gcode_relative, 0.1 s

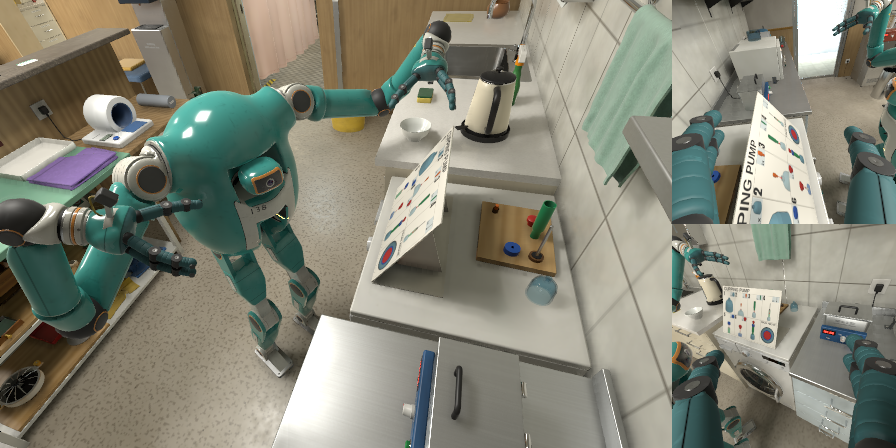R 329 -277 373, 54 76 -37, 80 -60 -6, 126, tips 0 -75 146, 12 74 147, -12 74 147. L 402 341 389, 37 -85 -39, -93 -34 -14, 126, tips 0 75 145, 12 -74 147, -12 -74 147. Base. Camera 815 -391 777, -52 50 -70, 74 67 -7

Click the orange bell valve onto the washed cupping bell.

M100 (base) 2.2 7.2 -0.5
